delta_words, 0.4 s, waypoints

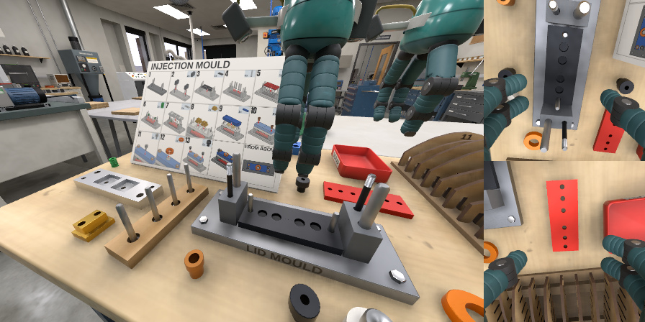R 245 54 256, 0 100 1, 38 -1 93, 70, tips 0 -44 145, 12 43 147, -12 43 147. L 62 71 183, -2 100 1, 27 -1 96, 68, tips 0 43 145, 12 -42 147, -12 -42 147. Base. Head 2 27. Camera 1070, 0 45 89, 100 0 0

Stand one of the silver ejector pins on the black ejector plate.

R right 0 open 1t500500500i500500500m500500500 L left 80 up 5 away 42 ccw 25 tipright 1 close 1t500500500i500500500m500500500 B500500500
